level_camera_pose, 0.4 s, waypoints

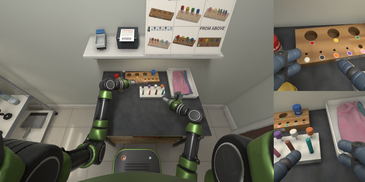R 224 656 387, 2 52 85, 100 1 -3, 54, tips 0 -36 146, 12 35 146, -12 35 146. L -66 677 534, 16 64 75, 98 -1 -20, 54, tips 0 36 146, 12 -34 147, -12 -35 147. Base. Head 0 57. Camera 787, 0 84 54, 100 0 0
R556664347502552585600501497054t500500500i500500500m500500500 L484669384516564575598499480054t500500500i500500500m500500500 B500500500 E500500

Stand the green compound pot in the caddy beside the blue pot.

L445674368511564576599500486054
